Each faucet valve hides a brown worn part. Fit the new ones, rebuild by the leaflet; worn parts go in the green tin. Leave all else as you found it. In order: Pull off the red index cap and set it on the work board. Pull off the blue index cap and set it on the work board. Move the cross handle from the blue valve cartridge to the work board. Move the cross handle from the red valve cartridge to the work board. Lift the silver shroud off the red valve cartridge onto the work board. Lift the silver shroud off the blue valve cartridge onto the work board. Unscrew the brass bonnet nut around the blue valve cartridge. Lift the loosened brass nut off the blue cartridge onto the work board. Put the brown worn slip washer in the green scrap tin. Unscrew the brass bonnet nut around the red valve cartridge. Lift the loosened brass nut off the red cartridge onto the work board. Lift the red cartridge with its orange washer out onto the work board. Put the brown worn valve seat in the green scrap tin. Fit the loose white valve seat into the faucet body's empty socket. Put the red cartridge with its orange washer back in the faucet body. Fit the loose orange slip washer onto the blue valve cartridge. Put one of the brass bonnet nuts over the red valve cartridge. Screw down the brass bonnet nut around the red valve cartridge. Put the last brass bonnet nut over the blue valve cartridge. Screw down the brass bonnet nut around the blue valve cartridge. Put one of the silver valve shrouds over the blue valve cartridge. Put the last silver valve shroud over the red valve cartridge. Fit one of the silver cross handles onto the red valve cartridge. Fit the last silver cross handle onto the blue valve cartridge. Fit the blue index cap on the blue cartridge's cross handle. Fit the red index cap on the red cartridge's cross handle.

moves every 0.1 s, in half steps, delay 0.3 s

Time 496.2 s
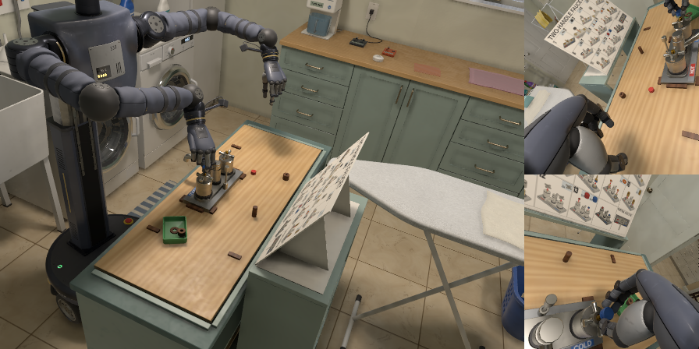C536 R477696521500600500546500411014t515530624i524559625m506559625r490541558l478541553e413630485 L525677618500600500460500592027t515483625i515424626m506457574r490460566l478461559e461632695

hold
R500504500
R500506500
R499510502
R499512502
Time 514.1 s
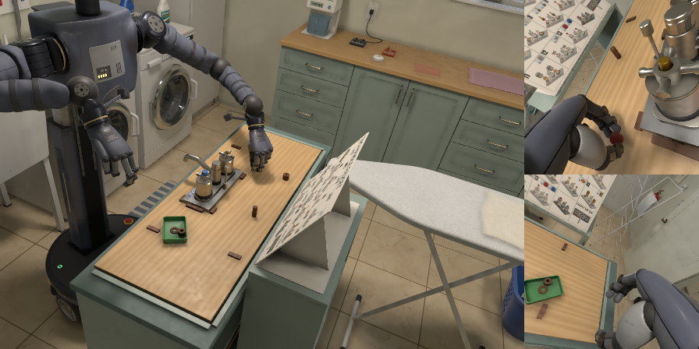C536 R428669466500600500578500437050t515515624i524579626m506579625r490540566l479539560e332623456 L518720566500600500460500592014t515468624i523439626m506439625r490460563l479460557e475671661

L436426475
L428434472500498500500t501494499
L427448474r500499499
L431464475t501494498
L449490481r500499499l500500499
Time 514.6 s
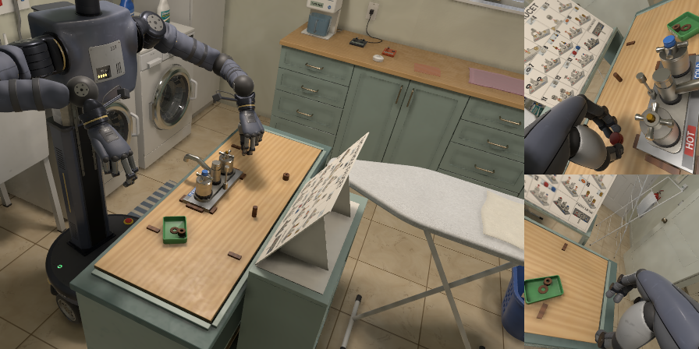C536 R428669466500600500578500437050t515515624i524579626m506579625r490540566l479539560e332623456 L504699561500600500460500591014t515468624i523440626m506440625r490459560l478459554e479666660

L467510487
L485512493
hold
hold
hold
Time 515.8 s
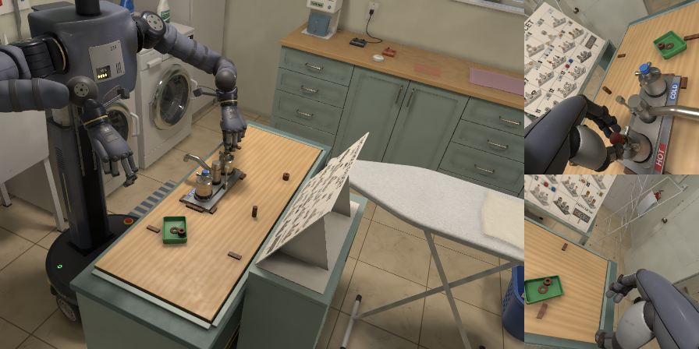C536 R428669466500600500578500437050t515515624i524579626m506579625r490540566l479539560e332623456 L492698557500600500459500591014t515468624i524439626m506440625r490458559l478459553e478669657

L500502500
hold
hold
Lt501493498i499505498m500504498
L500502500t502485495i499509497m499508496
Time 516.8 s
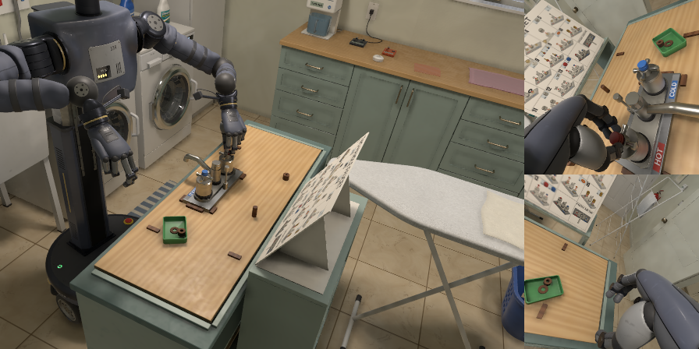C536 R428669466500600500578500437050t515515624i524579626m506579625r490540566l479539560e332623456 L492700556500600500459500591011t515467624i524440625m506441624r490458559l478459553e478669657

L500514500
hold
hold
hold
L500504500
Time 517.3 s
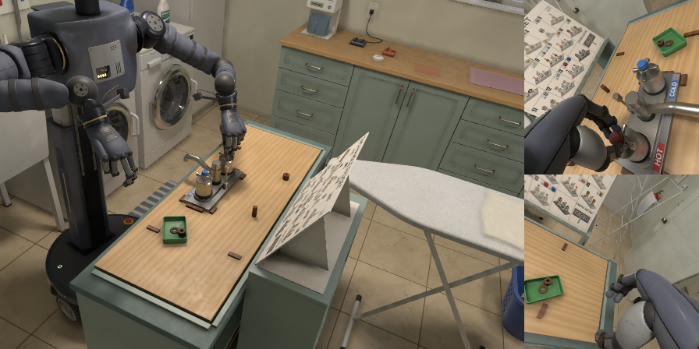C536 R428669466500600500578500437050t515515624i524579626m506579625r490540566l479539560e332623456 L492700556501600499459501591011t515467624i524440625m507442624r490457556l478458551e478670657

L500496500
L500496500
hold
L499496502
hold
Lt502482494i498509497m499508496
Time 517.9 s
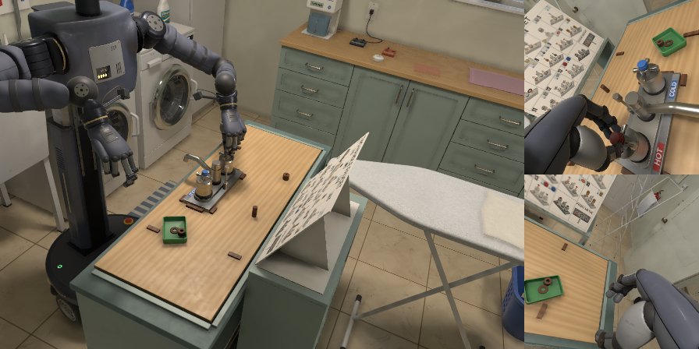C536 R429669466500600500578500437050t515515624i524579626m506579625r490540566l479539560e332623456 L492700556500600500459500591011t515467624i524440625m507441625r490457556l478458551e478670657

Lt501494498i499503499m500503499
R499500502 Lt500501500i500499500m500499500
Lt500502500i500498500m500498500
Lt500503500i500497500m500497500
Lt500504500i500496500m500496500
L500500500t500505500i500495500m500493500r500501502l501502502
Lr500502506l501502503
Lr500501505l501502505
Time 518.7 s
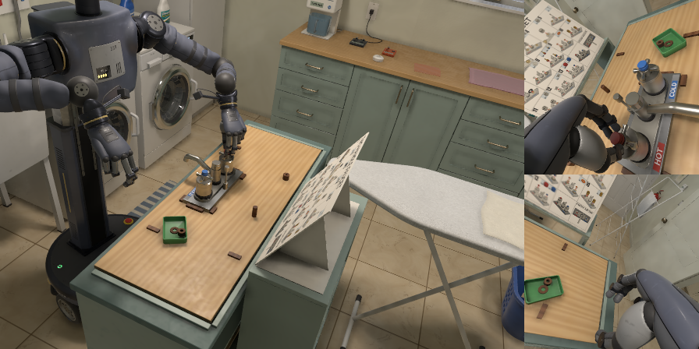C536 R428669466500600500578500437050t515515624i524579626m506579625r490540566l479539560e332623456 L492699556500600500459500591019t515471624i524436625m507437625r490457556l478458551e478669657

Lr500501503
R500500500 L500496500t500504500i500496500m500496500r500500502
L499478502t500511500i500488500m500489500r500500502l500500502
L501456506r500500502
L507438521r500500502l500500502e515464514
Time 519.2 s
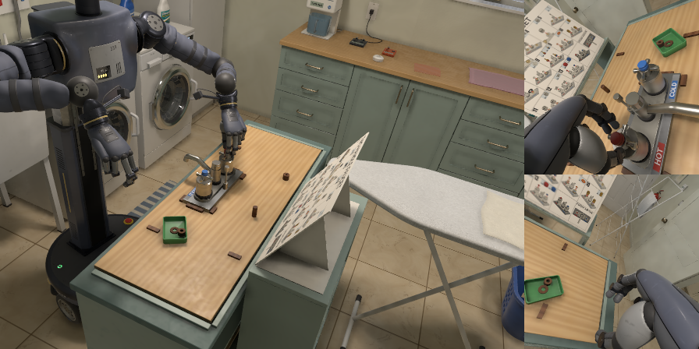C536 R428669466500600500578500437050t515515624i524579626m506579625r490540566l479539560e332623456 L492699556500600500459500591028t515475624i524432625m507432625r490459562l479461556e478669657

L512430540r500500502l500500502
L516430561
L519436573r500501501
L522444580
L525448582
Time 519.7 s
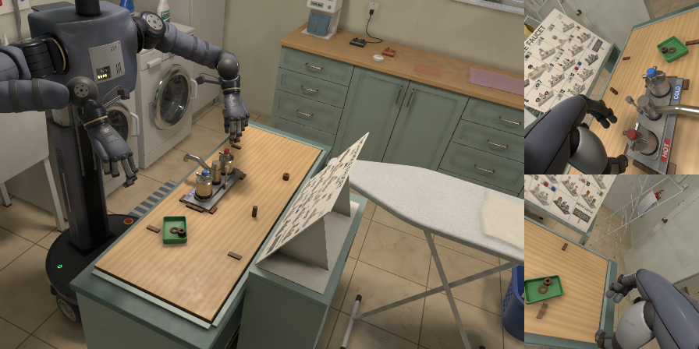C536 R428670465500600500578500437050t515515624i524579626m506579625r490540566l479539560e332623456 L495684564500600500459500591050t515485624i524421625m507421625r490459565l478461559e480660663

L525454585
L525460588
L525472588
L522484583
L517506563
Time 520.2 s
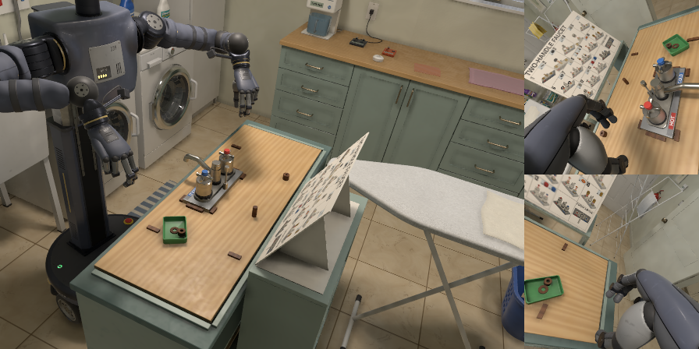C536 R428670466500600500578500437050t515515624i524579626m506579625r490540566l479539560e332623456 L500672584500600500459500591050t515486624i524421625m507421625r490460566l478461559e475649679

L512520540
L507518518
L502508504
hold
hold
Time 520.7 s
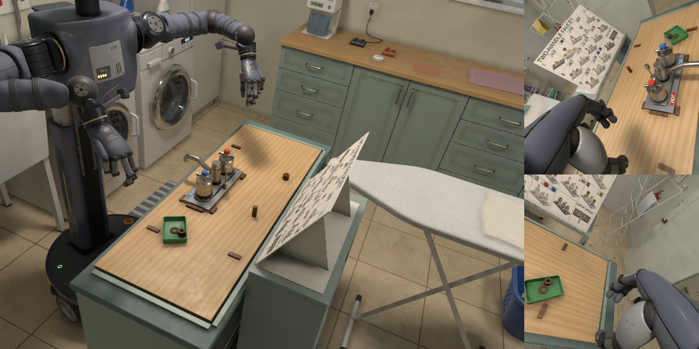C536 R428669466500600500578500437050t515515624i524579626m506579625r490540566l479539560e332623456 L505672601500600500459500591050t515486624i524421625m507421625r490460566l478461559e462633695

hold
hold
hold
hold
hold
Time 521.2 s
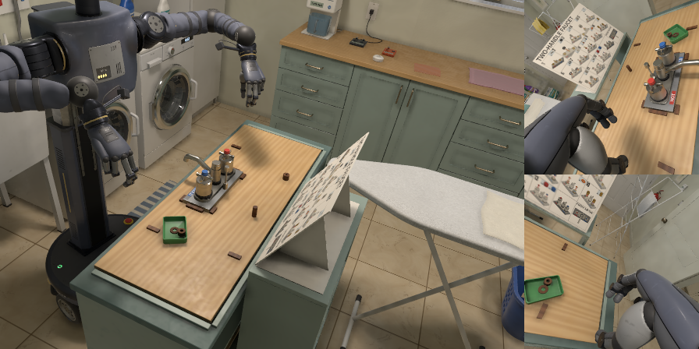C536 R428669466500600500578500437050t515515624i524579626m506579625r490540566l479539560e332623456 L505672601500600500459500591050t515486624i524421625m507421625r490460566l478461559e462634695

hold
hold
hold
hold
hold
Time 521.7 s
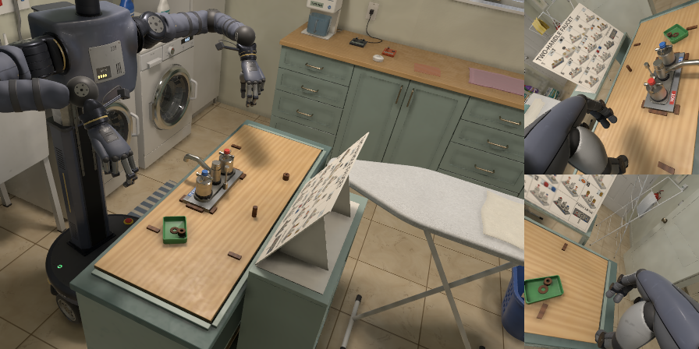C536 R428670466500600500578500437050t515515624i524579626m506579625r490540566l479539560e332623456 L505672601500600500459500591050t515486624i524421625m507421625r490460566l478461559e462634695

done
